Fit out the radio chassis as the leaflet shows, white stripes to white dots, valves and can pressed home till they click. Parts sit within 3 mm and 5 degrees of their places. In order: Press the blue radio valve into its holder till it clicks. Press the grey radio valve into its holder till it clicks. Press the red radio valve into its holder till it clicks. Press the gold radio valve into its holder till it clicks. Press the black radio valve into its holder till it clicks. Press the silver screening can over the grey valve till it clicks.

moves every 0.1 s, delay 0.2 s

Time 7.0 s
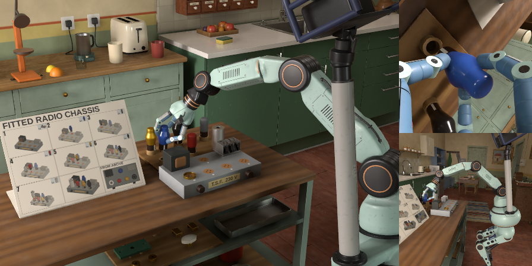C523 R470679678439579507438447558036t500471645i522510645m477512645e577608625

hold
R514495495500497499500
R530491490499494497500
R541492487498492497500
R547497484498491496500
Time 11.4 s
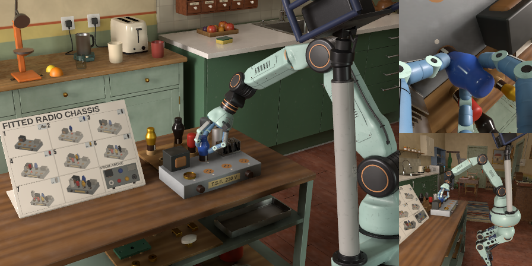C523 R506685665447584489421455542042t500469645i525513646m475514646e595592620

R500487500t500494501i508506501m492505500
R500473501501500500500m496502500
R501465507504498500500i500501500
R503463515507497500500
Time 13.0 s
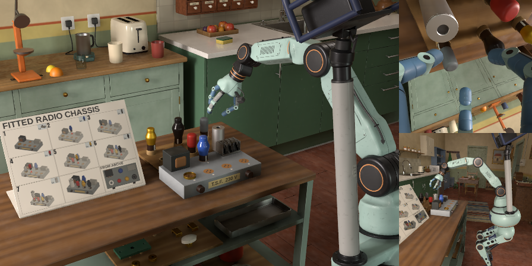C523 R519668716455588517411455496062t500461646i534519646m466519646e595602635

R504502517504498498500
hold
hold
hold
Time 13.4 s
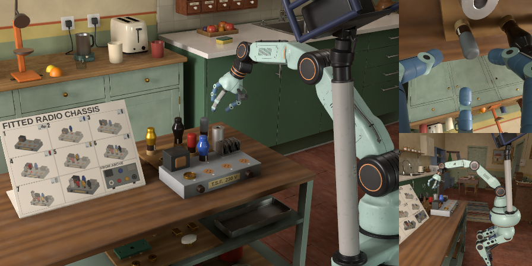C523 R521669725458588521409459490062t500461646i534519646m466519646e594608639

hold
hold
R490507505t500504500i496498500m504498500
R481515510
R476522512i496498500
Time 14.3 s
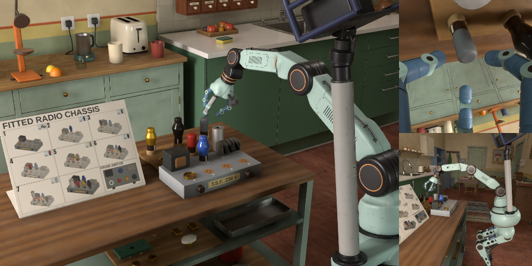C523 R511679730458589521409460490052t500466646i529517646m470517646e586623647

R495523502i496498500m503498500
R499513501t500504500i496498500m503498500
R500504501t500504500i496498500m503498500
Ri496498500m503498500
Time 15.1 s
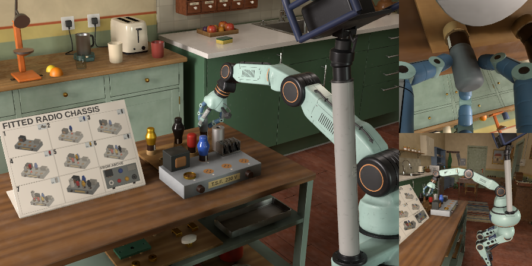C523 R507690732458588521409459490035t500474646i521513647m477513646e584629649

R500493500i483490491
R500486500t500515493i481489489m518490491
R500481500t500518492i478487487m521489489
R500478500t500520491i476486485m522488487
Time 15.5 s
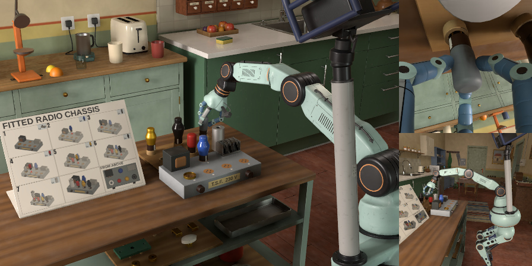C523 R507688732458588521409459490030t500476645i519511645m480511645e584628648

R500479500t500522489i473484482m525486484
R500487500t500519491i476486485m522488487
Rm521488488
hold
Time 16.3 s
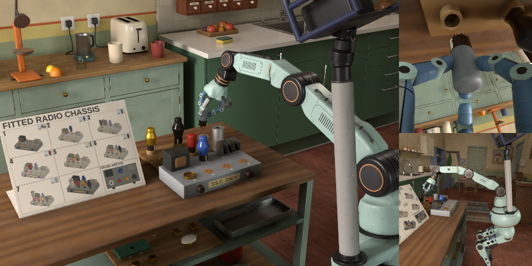C523 R507677731458588522409459492029t500476645i519511645m481510644e584625647

R495472460503512504500t500520491i476485485m522489488
R494477453504513506500t500521490i475484484m523488487
R494480449505512507500t500523488i471483480m526486484
R494485448504512507500t500526486i468481477m529484481
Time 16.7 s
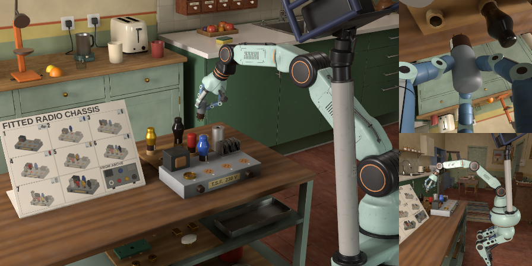C523 R505665716458584534412453506029t500477645i519511645m481511644e589603631

R494489448503512507500t500525486i469481478m528484482
R493491448501512507500t500519490i476485484m521488488
R493493448500512506500t500519491i477485486m521489489
R492496447498513503500t500522489i473483482m524487486
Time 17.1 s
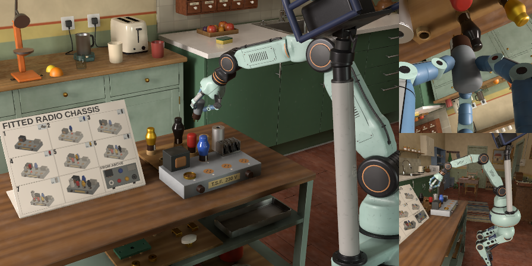C523 R502659693456577546420443518028t500477645i519511645m481511644e596589614

R492498447496513501500t500525487i470482479m527485483
R492500448494513498500t500527485i467480475m530483479
R492502449492512496500
R492505449491512494500
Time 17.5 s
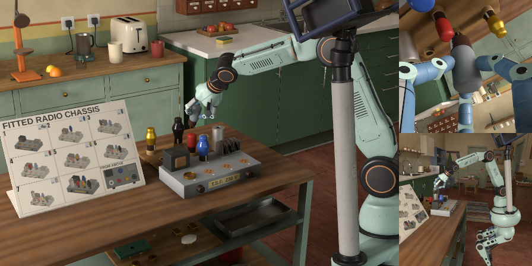C523 R499658671464578551426443535028t500477645i519511645m481511644e598585605

R492509450490513493500
R492514452490513492500
R492520453490513492500
R493528457492513492500
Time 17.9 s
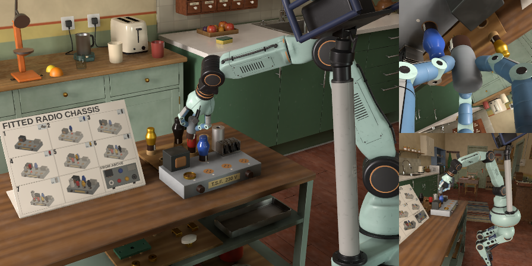C523 R496661649481587545430456556028t500477645i519511645m481510644e590587601

R494534463493513493500
R496535476495511496500
R498531488497508498500t500525486i470481478m528485482
R500519496498504499500t500522488i473483481m524487485
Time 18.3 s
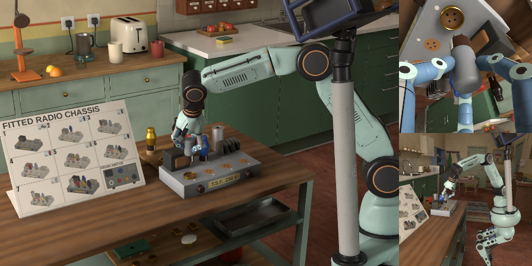C523 R494675633497592539438468572028t500477645i519511645m481510644e579594599

Rt500519491i477485485m520489489
hold
hold
hold
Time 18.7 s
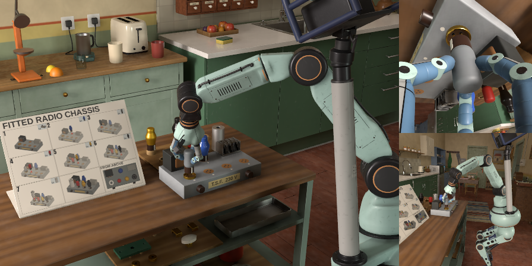C523 R494680632499593537441469574029t500477645i519511645m481511644e577595599

R500502501500501500500
R501503502
hold
R501502501
R501503502
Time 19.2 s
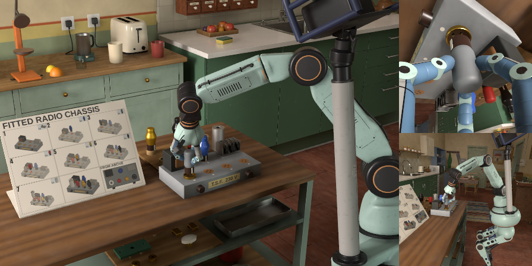C523 R494681632499593537441469575029t500477645i519511645m481511644e577596599

R501505502
R500507501
R500508499
R500506499t501521490i475484484m523488488
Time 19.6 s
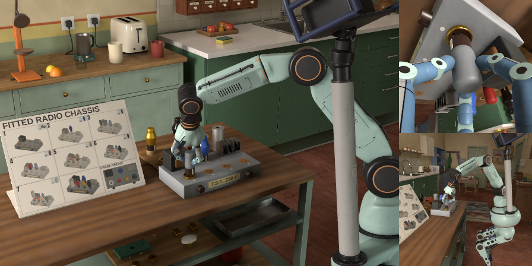C523 R495682633499593537441469575029t500477645i519511645m481511644e576596599

R500505500500500500500t501524487i472482480m526486484
Rt501526485i469480477m529484481
Rt501527484i468479475m530483479
hold
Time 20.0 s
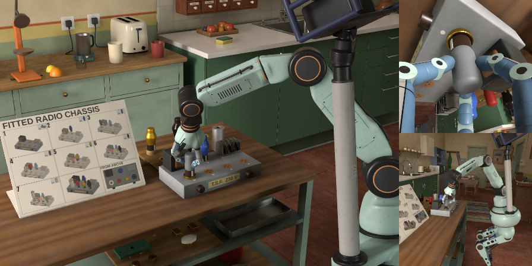C523 R495684633499593537441469575028t500477645i519511645m481511644e576596599

R500507500t501527485
R500511501
R500514501
R500516501
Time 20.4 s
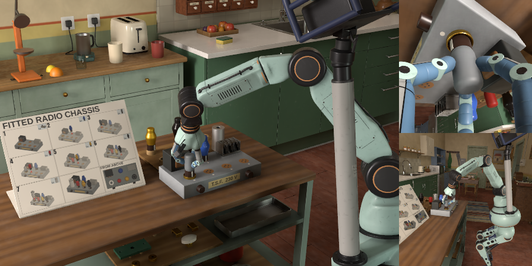C523 R495684633498593537441469575028t500478644i518512645m481511644e576596600

R500515502t500525486i467480475m531482477
R500511502
R499506501
R499501501
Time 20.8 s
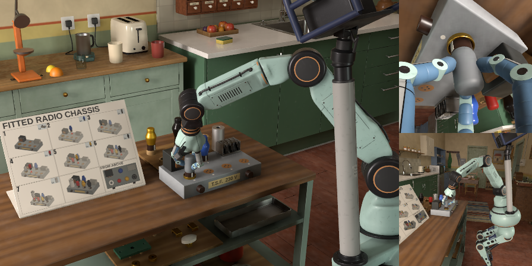C523 R495686633498593537441469575028t500479643i518513644m481511644e575597600

R500499501
R500497501
R500497500
hold
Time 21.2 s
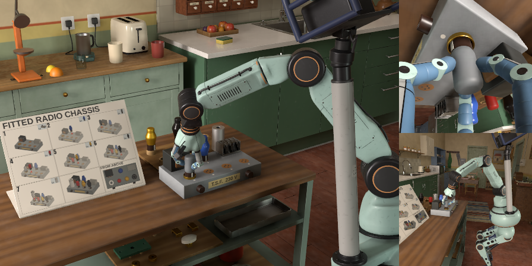C523 R495685633499593537441470575028t500478644i518512645m481510644e576597600

hold
R500498500t500514494i482489490m517491491
R500499500t500501500i499500500m501500500
Rt500498500i502501500m498501500
Rt500496500i503502500m497502500
Rt500489500i510506500m491506500
R500498500t500483501i516508501m486509501
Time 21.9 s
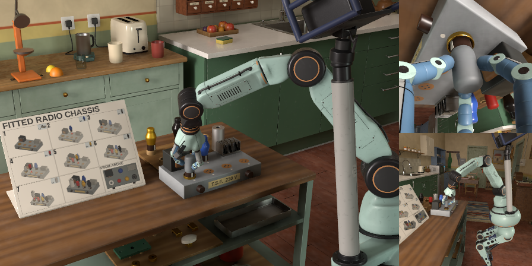C523 R495685633499593537441469575034t500475645i521513645m478512645e576596600

R500488500500498500500t500488501i513506501m489507501
R500477501500495499500t500494501i507503501m493504501
R502475503501490498500
R502478505502485498500m499501501
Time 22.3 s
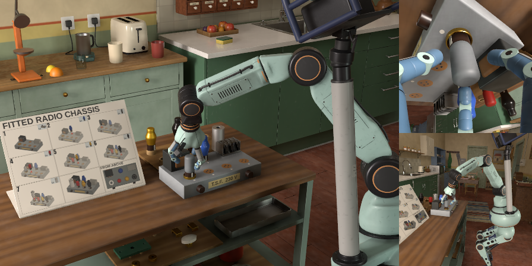C523 R495680633498593537438470573063t500460646i534520646m466519646e577595599

R503481508503482498500
R504483512504481499500
R505486515505482499500
R505488517505482499500
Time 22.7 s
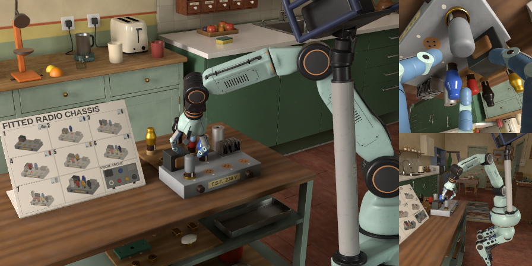C523 R496671637490591540422469554064t500460646i535520647m465520647e584591599

R506491518505482500500
R507492518506482500500
R507494519506483499500
R506495520506483498500
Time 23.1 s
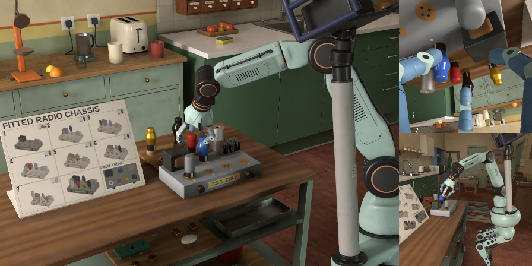C523 R498667644480588543410466527064t500460646i535520647m465520647e592586601

R506496520506483498500
R507497520506482497500
R507498521505482496500
R506499521505483495500
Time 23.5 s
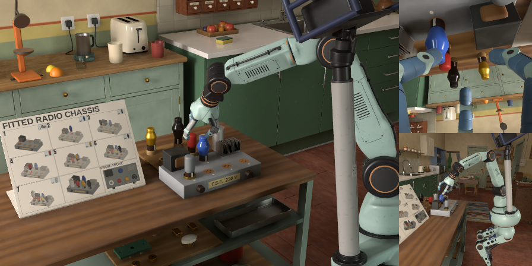C523 R501665653471585544405468499064t500460646i535520647m465520647e597584602

R506499521505483495500
R506499520504483494500
R506499520503483493500
R506500521503483493500
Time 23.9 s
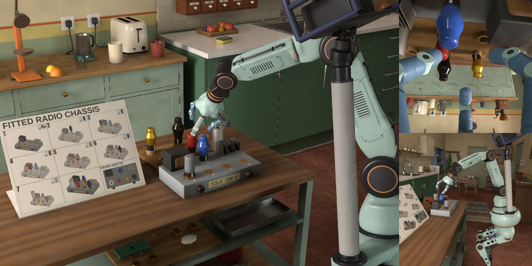C523 R503665662467585541407477473064t500460646i535520647m465520647e599584604

R506501521503483493500
R506501521503483493500
R506502521503483494500
R506502521503482494500
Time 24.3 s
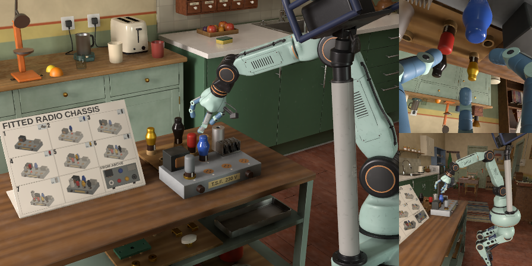C523 R506665671466587536415488448064t500460646i535520647m465520647e599585608

R506502521503482495500
R506502520503482496500
R506503518503485496500
R505502515503488498500
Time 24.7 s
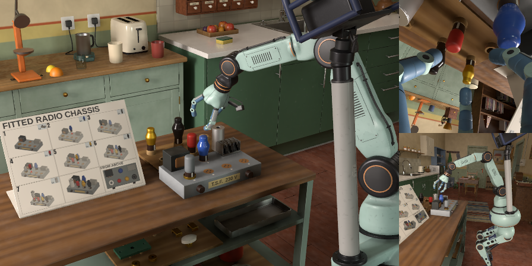C523 R508666680464588530432496427064t500460646i535520647m465520647e598587612

R503501508502493499500
hold
hold
hold
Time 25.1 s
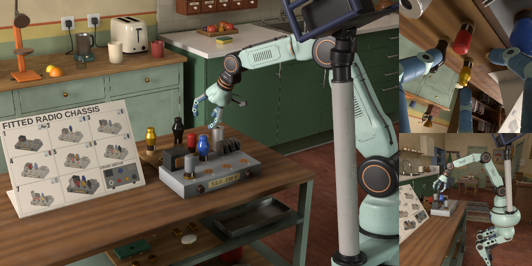C523 R509666684462588528440500420064t500460646i535520647m465520647e598588614

R489510507t500504500i496497500m504497500
R479520515
R475527518t500504500i496497500m505497500
R477529517t500504500i496498500m505498500
R481531514t500504500i496498500m505498500
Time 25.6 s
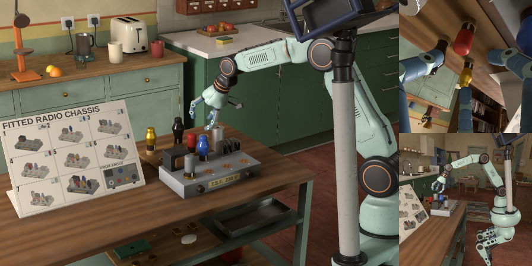C523 R504672688463589528440500420057t500463646i532518647m468518647e591594619

R485534511t500504500i496498500m505498500
R490534507t500504500i496498500m504497500
R495529504t500504500i496498500m504497500
R499516501t500504500i496498500m504497500
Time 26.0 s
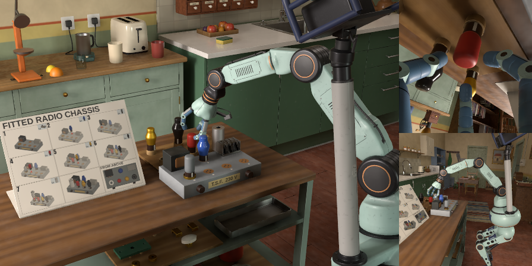C523 R496686693463589528440500420047t500468646i527516646m474516647e583604625

R500505500t500504500i496498500m505497500
Rt500504500i496498500m505497500
Rt500504500i499499500m505497500
Rt500499500m505497500
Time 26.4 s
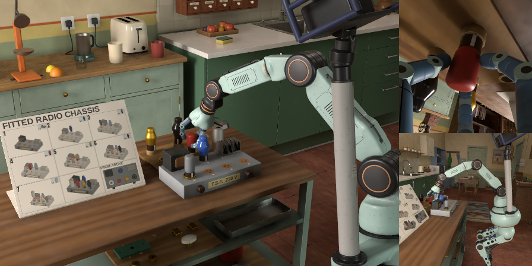C523 R495692694462588528440500420038t500472646i524514647m478513647e582605626

R500500500t500511496i485491493m514492493
R500498500t500522490i472483484m527485483
R500494500t500523489i472484483m526485482
R500486500i474484484m523486484
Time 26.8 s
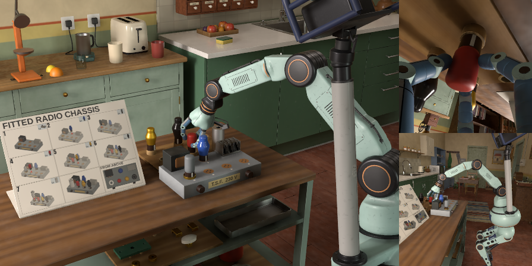C523 R495692694463588528440500420031t500474646i521513646m483510646e582605626

R500480500
R500477500m522485485
R499479500t500525488i471481481m525483483
R500487500t500522490i475483484m521485486
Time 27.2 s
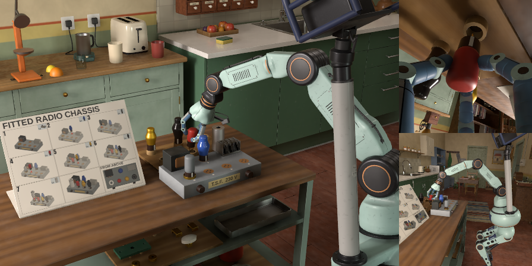C523 R495684694462588528440500420030t500474646i521513646m484510645e583603625

hold
hold
hold
R501487494500503500500
R503473486500507500500
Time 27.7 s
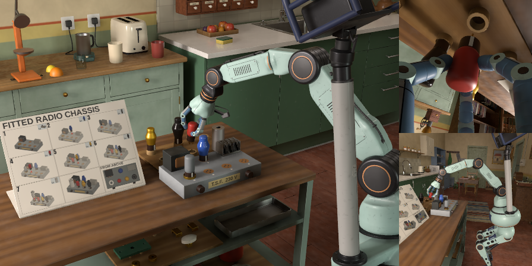C523 R495681694462588528440500420030t500474646i521513646m484510645e584602624

R506465476501510502500t500524488i473481482m522483484
R509465469501511503500t500522489i475482484m520484486
R510468463501511503500
R511472459501512503500t500525487i472480481m523482483
